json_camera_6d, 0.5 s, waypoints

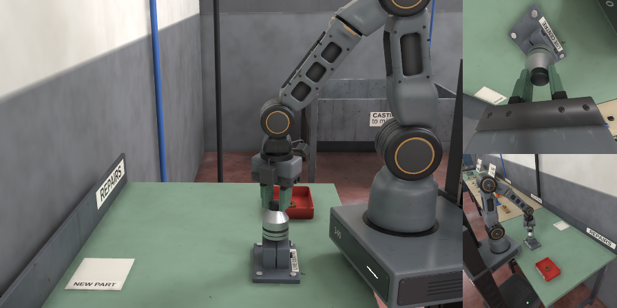R 98 104 1117, 2 95 32, 86 15 -49, 30. Base. Camera 603, -1 -95 -31
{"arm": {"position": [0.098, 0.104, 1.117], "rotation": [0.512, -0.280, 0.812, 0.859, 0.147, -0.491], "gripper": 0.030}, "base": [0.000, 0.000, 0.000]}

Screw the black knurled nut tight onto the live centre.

{"arm": {"position": [0.098, 0.104, 1.117], "rotation": [0.989, 0.033, -0.143, -0.147, 0.317, -0.937], "gripper": 0.000}, "base": [0.000, 0.000, 0.000]}
